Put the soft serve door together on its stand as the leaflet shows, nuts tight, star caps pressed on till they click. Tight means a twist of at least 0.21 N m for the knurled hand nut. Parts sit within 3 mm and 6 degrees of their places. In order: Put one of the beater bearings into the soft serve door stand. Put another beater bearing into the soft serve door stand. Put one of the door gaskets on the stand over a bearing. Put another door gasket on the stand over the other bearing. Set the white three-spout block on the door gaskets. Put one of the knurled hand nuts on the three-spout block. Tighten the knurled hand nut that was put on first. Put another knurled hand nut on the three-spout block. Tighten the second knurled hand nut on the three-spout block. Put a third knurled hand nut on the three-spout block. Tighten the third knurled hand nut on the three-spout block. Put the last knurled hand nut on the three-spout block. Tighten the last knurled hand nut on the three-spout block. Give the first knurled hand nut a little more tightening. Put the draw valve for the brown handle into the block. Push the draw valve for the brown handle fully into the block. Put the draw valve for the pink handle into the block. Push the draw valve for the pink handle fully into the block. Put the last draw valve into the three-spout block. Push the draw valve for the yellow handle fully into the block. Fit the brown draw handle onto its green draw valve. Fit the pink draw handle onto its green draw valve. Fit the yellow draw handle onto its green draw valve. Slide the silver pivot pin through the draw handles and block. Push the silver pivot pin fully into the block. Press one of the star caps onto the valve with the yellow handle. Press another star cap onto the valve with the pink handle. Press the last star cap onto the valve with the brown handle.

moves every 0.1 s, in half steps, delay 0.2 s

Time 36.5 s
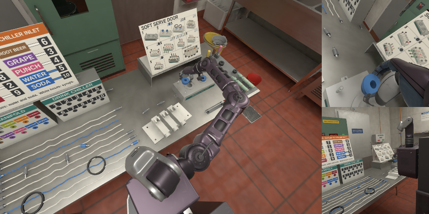C559 R551688414499600500413499550044t513510605i520566605m506567605r492534548l482534544e589641340

R517534507
R500522498
R498510496
hold
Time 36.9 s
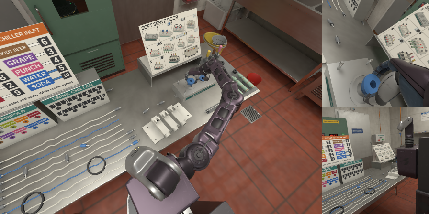C559 R559695418500600500412500547044t513510605i520566605m506567605r492534548l482534544e586642344

hold
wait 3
Rt502516498m499492499r500501499l500501499
R496498496
hold
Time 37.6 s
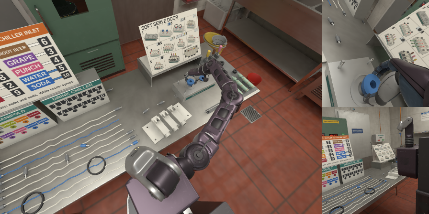C559 R559695418500600501412500547044t513510605i520566605m506567605r492534548l482534544e586643344

hold
R500498498
hold
R500502498
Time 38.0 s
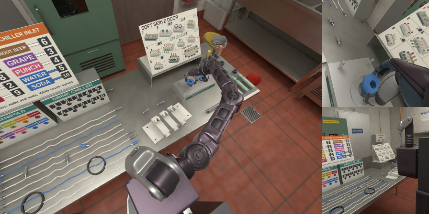C559 R558695418500600501412500547044t514510605i520566605m505566605r492535547l482535543e586643343

R498508500498500500500
R498514500
R498516500
R500514498
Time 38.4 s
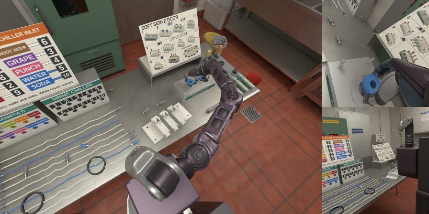C559 R558697418500600500412500547044t514510605i520566605m505566605r492535547l482535543e585643344

R498514498t500516497r499501500
R498514498
R498516498
R500512498
